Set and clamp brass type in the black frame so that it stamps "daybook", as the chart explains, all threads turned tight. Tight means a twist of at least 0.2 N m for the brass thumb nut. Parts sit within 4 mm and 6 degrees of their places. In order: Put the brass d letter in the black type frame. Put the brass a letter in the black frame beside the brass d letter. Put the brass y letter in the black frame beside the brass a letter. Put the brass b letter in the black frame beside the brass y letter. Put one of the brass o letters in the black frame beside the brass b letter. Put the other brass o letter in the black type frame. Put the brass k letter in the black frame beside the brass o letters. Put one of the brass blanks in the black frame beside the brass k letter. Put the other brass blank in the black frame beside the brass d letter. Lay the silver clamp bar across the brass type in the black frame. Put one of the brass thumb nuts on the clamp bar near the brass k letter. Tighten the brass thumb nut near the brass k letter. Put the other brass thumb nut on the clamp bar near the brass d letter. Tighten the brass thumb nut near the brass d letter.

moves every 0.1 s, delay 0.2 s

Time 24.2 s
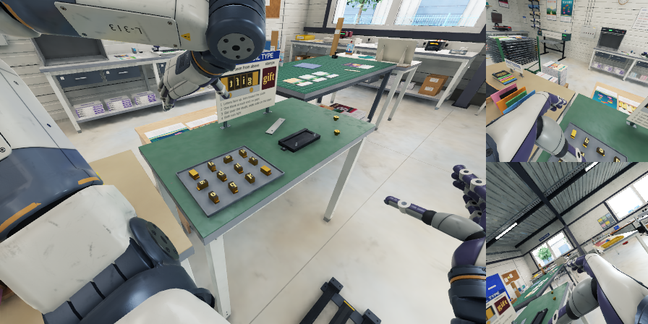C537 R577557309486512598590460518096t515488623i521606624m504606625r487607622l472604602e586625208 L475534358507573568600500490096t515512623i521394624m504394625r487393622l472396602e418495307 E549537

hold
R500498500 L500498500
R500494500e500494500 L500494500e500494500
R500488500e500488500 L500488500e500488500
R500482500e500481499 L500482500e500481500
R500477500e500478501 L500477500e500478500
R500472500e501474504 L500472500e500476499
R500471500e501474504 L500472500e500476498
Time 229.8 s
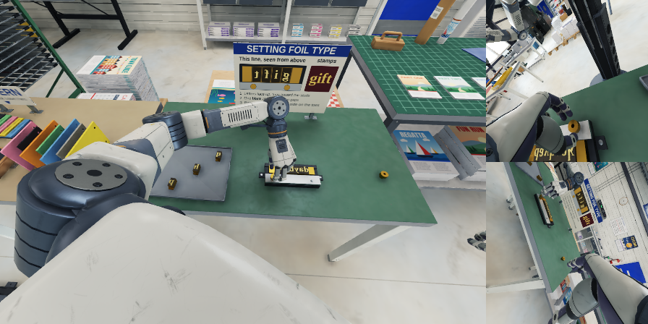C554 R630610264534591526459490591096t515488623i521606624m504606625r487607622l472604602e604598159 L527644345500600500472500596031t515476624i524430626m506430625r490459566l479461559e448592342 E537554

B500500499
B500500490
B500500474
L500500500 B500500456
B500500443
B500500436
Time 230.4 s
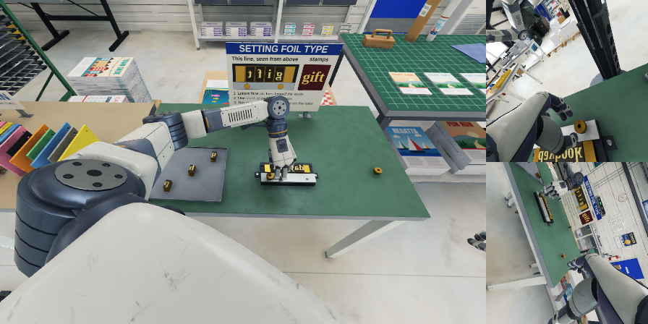C554 R630610264534591525459490591096t515488623i521606624m504606625r487607622l472604602e604598159 L527644345500600500472500596031t515476624i524430626m506430625r490459566l479461559e449592342 E537554

B500500435
B500500441
B499500452
B499500470
B500501488
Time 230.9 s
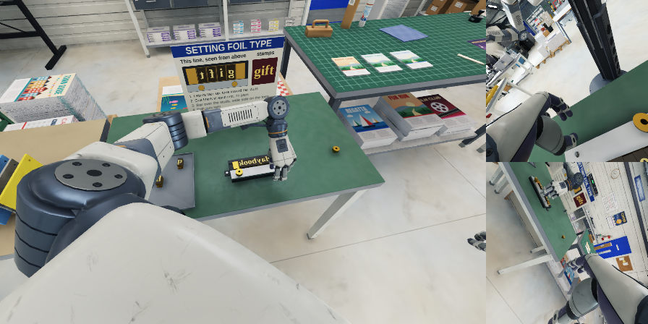C554 R630610264534591526459489591096t515488623i521606624m504606625r487607622l472604602e603598159 L527644345500600500472500596031t515476624i524430626m506430625r490459566l479461559e448592342 E537554

hold
hold
hold
hold
hold
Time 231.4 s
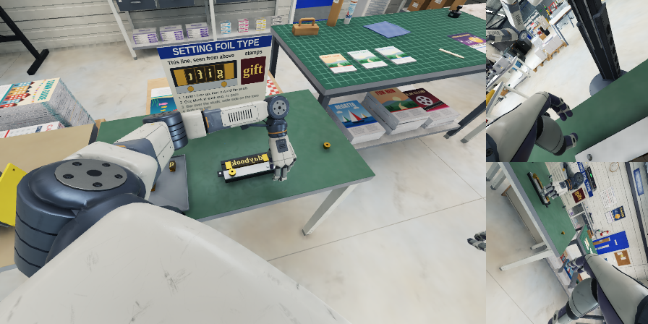C554 R630610264534591526459490591096t515488623i521606624m504606625r487607622l472604602e604598159 L527644345500600500472500596031t515476624i524430626m506430625r490459566l479461559e448592342 E537554

hold
hold
L500493501t500506500i500494500m500494500
L502485501
L509480506502496497500
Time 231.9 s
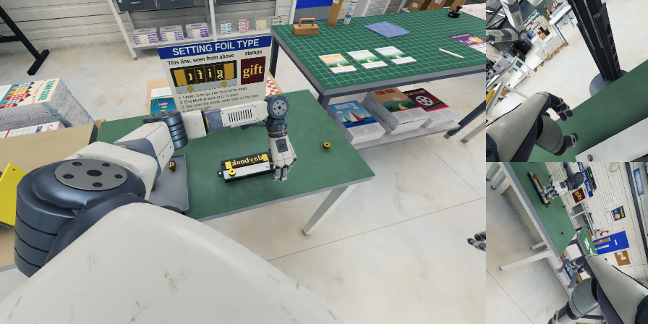C554 R630610264534591526459490591096t515488623i521606624m504606625r487607622l472604602e604598159 L527643345500600500472500596033t515477624i524429626m506429625r490459566l479461559e448592342 E537554

L516482510505491494500
L522488515508483490500
L526494518510477486500
L530499521510472482500
L534501523509469479500
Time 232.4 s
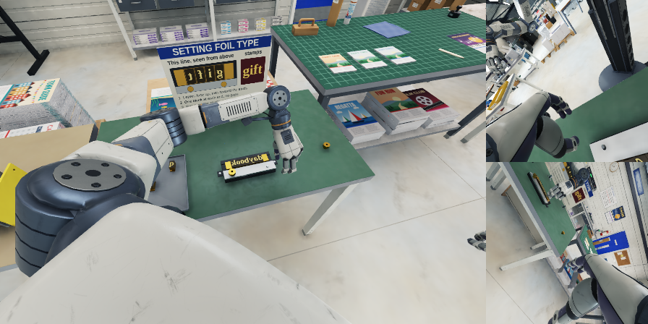C554 R630610264534591526459490591096t515488623i521606624m504606625r487607622l472604602e603598159 L535636351511599510453496588043t515482624i524424626m506424625r490459566l479461559e446591343 E537554

L536503525506467479500
L539504527503466479500
L542505528499465480500
L543506529495464482500
L543507530490464485500
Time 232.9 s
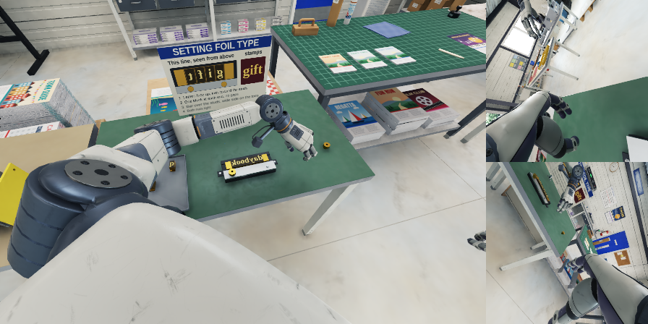C554 R630610264534591526459490591096t515488623i521606624m504606625r487607622l472604602e604598159 L554637364530591530415512551043t515482624i524424626m506424625r490459566l479461559e444599338 E537554

L543507529487464488500
L542508528484464493500
L540508527482465497500
L535507525481467502500
L530507521482469505500
